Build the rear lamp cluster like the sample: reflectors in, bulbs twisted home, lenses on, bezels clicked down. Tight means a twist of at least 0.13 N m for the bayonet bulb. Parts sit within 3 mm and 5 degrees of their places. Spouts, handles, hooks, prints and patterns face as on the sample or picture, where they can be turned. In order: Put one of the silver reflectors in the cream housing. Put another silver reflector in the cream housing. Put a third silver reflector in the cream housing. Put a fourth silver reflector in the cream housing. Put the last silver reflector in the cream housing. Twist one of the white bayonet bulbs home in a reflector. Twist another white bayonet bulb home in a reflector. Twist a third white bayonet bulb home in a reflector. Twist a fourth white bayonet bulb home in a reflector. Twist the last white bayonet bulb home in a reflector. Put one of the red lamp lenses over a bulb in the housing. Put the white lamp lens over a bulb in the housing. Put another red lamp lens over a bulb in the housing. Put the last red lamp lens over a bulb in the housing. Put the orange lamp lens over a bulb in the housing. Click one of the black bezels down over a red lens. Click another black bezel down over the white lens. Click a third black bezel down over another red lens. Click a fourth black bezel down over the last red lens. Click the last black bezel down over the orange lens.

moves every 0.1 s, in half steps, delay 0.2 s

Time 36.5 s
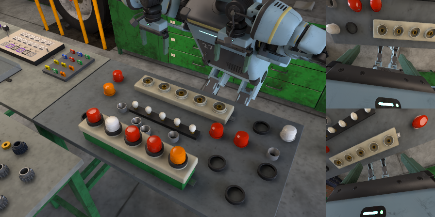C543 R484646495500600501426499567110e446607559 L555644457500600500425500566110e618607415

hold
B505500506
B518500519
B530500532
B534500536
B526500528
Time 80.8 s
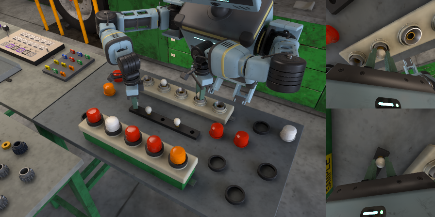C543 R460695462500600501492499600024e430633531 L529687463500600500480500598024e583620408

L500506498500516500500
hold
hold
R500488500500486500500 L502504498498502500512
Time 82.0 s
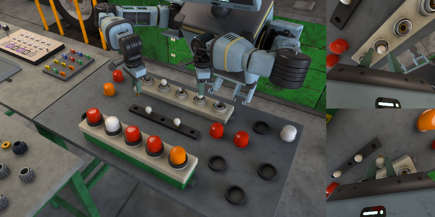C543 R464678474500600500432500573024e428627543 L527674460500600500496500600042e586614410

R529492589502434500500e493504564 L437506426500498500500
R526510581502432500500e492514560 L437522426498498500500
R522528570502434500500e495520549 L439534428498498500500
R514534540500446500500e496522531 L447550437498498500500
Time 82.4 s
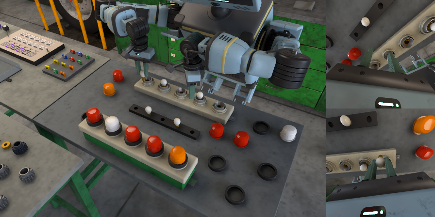C543 R470674493500600500405500530024e426627557 L515672445500600500494500600042e583617409

R504530516500460500500e498518512 L457558450
R500518502502478500500 L474550469498498502500
L488536490
L498520500
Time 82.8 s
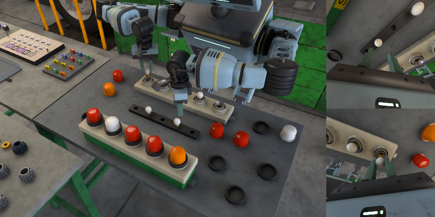C543 R473680501500600501400500494024e426631561 L505682432501600500493500600042e578624409

R500500500 L500506502500500500500
hold
hold
hold
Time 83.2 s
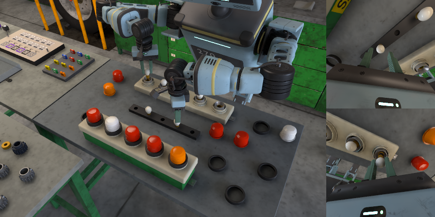C543 R473681501500600501400500493024e426631561 L504686432500600500493500600042e578626409

R498506502 L502510500
R496514503 L502522500
R498516502 L500534500
R500514500 L500534500
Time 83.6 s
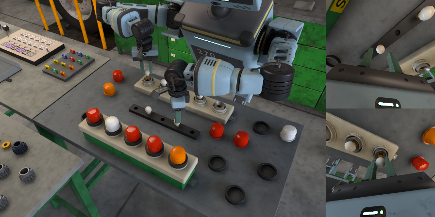C543 R472682501500600501400500493024e426632561 L504688432500600500493500600042e578627409

R500512500 L500526500
R500510500 L500516500500500500477e498500500
R500512500
R500514500
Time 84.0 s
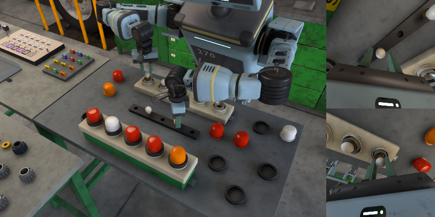C543 R472685501500600501400500493024e425633561 L504694432500600500493500600037e577629409

R500516500
R500514500500504500500
R500508500500528500500
R500506500500558498500e499498504
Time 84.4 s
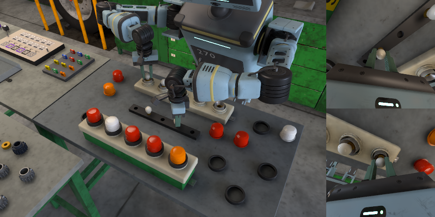C543 R472688501500600501400500494024e425635561 L504694432500600500493500600024e577629409

R500506500500584498500
R500506500500602498500e499498506
R500506500498610498500
R500506500498608498500e501496506 Le500500498
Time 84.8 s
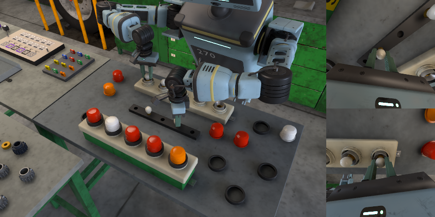C543 R472688501500600501413500549024e425634561 L504694432500600500493500600024e577629409

R498506500500602498500
R498506500500594498500
R498506500498578498500
R498506500498562498500e503494506
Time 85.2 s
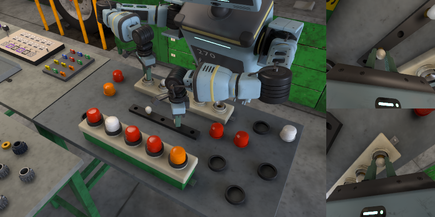C543 R473688501500600501471500596024e425633561 L504694432500600500493500600024e577629409

R498504500500544498500
R498504500500526498500
R498504500500516500500
hold
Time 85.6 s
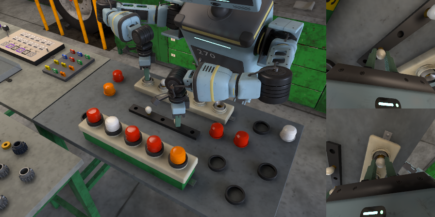C543 R472688501501600500503500600024e426632562 L504694432500600500493500600024e577629409

hold
R500502500500502500512 L500486500500484500500
R500498500 L504468499500466500500
R500482500 L519448507500450500500
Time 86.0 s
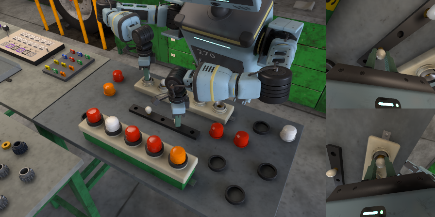C543 R472688501500600500505500600025e426632562 L504693432500600500488500599024e577629409

R500460498500500500500 L539436517500438500500
R502434488500496500500 L562440526500434500500e551454493
R504422471500494500506 L579454531502434500500e560454494
R503438437500494500500 L588468534502432500500
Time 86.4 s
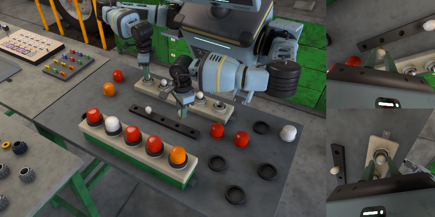C543 R472680500500600500504500600036e426629561 L512681435500600499447501585024e584620408

R503466407500494500500 L592478538502432498500
R505494392502494500500 L594488537502432498500
R505510388500494500500e520494400 L594494537502432500500
R505524390498494500500e524498410 L592502538502432500500
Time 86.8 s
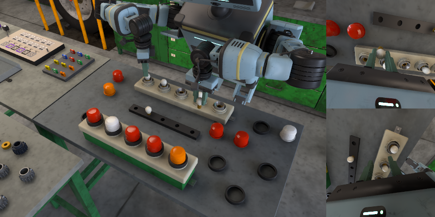C543 R473671482501600501500499600042e428623544 L531675443500600499412500548024e599613407

R503534395498494502500 L582512535502434498500e559484502
R503546403500494502500 L552522523502444498500e531490504
R501554417500494500500 L521526509500458500500
R499554448498496500500 L506518501500478500500
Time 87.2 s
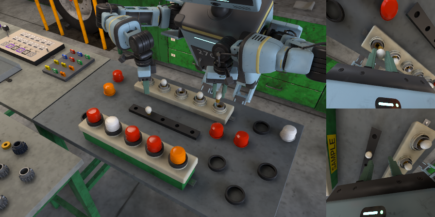C543 R474678459500600501495499600042e434625524 L548677450500600500400500503024e611610407

R499544478498496500500 L500506500
R499524496498498500500
R500508500 L500500502500500500500
R500502500 L500500500
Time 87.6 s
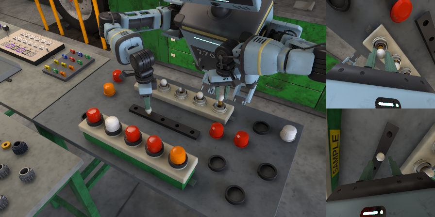C543 R474687452500600501493499600042e436629518 L549680450500600500400500493024e611611407

hold
hold
hold
R500512500 L498506500
R500524500 L498514502
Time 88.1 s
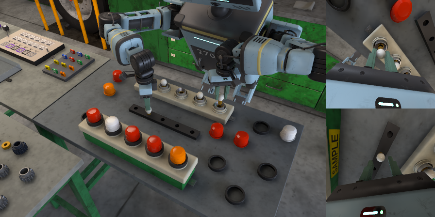C543 R474687452500600501493499600042e436630518 L549680450500600500400500493024e611611407

R500534500 L498516502
R500536500 L500514500
R500526500 L500510500
R500514500500500500478 L502510500
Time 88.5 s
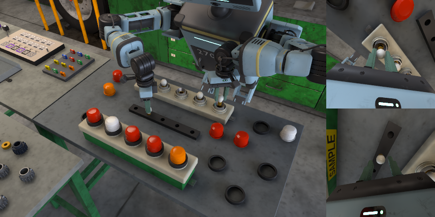C543 R475693452500600501493499600042e436633518 L548682451500600500400500493024e610612406

L502514500
L500516500
L500516502
R500500500 L500514500500504500500
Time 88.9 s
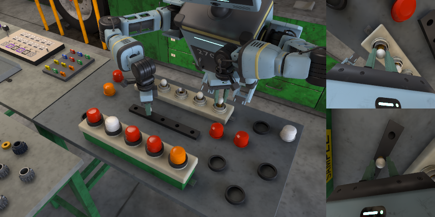C543 R475695452500600501493499600025e436634518 L549685450500600500400500493024e609614406

L500508500500528500500
L500506500500558500500
L500506500500586500500e503512494
L500506500500602500500
